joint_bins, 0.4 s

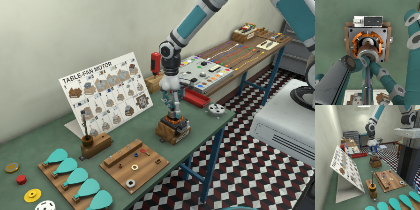R joints -12 39 106 1 43 -24, 533 105 155, -14 -2 -99, 80 58 -12, 2, tips 0 -8 147, 89 -29 145, 5 8 147, -5 7 147, -89 -29 145. Torso joints 798. Base. Camera 4 819 761, 54 -62 -57, -74 -68 4

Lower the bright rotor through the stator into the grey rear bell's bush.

126 119 145 124 106 133 27 128 128 128 128 128 128 128 128 128 128 128 128 128 128 128 128 128 128 128
